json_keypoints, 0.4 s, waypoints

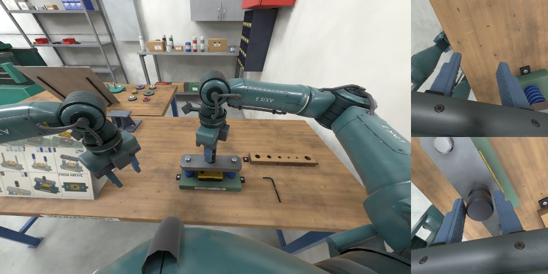R 394 -99 148, 0 0 -100, 83 -56 0, 38. L 376 150 133, 0 0 -100, 69 -73 0, 47. Base. Head -13 41. Camera 111 -18 474, 73 -16 -66, -22 -98 0
{"right": {"points": [394.3, -99.0, 268.0, 370.3, -82.3, 148.0, 418.2, -115.0, 147.9]}, "left": {"points": [375.7, 150.2, 253.1, 399.0, 126.0, 133.0, 352.7, 175.0, 133.1]}, "base": [0.0, 0.0, 0.000], "head": [-0.219, 0.721]}

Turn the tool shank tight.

{"right": {"points": [394.5, -99.2, 267.8, 375.0, -90.7, 147.8, 413.7, -106.9, 147.7]}, "left": {"points": [375.7, 150.1, 253.0, 398.9, 125.8, 133.0, 352.6, 174.8, 133.0]}, "base": [0.1, 0.1, 0.000], "head": [-0.218, 0.721]}
